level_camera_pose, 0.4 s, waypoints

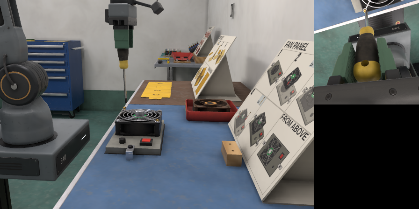R -92 37 829, 0 100 0, -17 0 -98, 31. Base. Camera 288, 0 25 97, 100 -1 0
R477509457500600500483500402031 B500500500

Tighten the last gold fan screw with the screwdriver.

R475511459500600501492501400022 B501500500
